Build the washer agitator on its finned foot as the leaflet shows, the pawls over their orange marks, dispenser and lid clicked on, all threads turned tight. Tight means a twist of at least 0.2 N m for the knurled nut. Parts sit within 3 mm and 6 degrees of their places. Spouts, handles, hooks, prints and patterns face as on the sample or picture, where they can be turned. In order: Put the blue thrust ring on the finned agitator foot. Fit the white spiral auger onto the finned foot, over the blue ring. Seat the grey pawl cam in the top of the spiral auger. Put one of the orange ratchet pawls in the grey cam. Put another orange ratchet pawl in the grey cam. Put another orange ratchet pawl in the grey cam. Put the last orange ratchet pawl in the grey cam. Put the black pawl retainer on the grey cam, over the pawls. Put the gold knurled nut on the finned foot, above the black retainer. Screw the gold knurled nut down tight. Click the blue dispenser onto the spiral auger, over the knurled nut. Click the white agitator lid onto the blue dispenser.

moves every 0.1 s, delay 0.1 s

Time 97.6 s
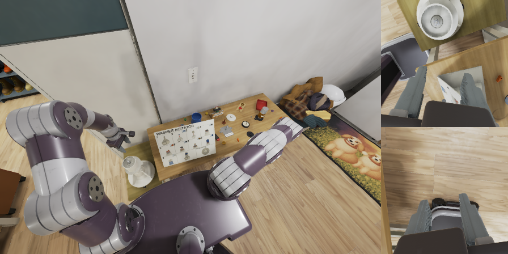C555 R625720345500600500563500422040e595604324 L406662335500600500518500598048e422550294

B500436502
B501438501
B501441501
B501445501
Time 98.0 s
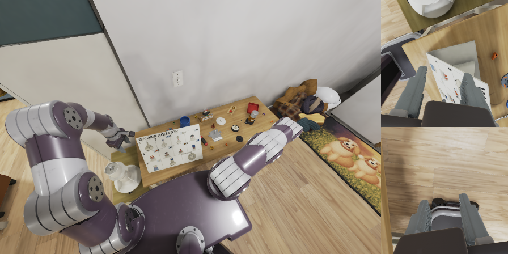C555 R625720345500600500563500422040e594603324 L405661335500600500518500598048e421550294

B500448501
B500452501
B501458501
B501464500
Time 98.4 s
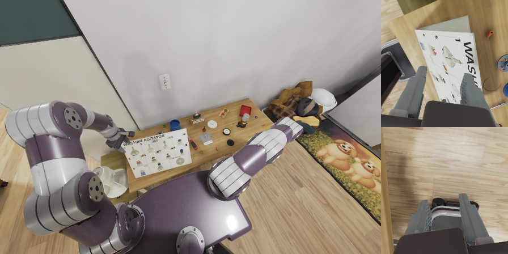C555 R624720345500600500563500422040e594603324 L405661334500600500518500598048e420550294

B500470500
B500477501
B500484501
B500492500
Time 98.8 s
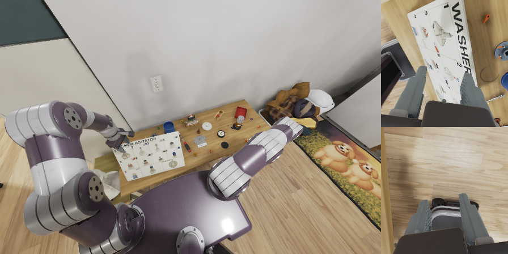C555 R624720345500600500563500422040e594603324 L405662334500600500518500598048e420550293

B504498500
B515501500
B529501500
B542500500
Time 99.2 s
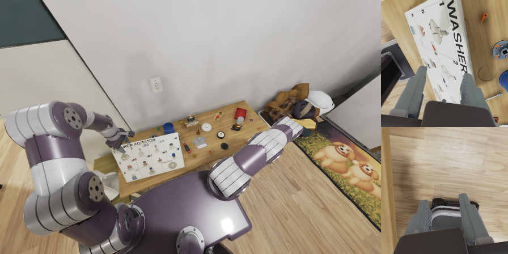C554 R625719346500600501563501422040e594603327 L405661336500600501518499598048e421550297

B550499500
B551500500
B547500500
B538500499
